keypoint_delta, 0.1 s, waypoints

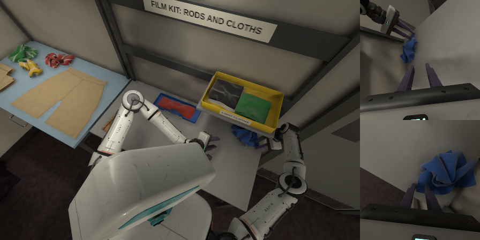R 471 957 363, -17 98 9, 4 -9 100, 33. L 191 854 338, 65 67 36, -32 67 -67, 39. Base. Camera 973, -1 87 49, 100 1 0

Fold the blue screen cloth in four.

R500504501498500505498500496 L499499501500500498501501498 B500500500
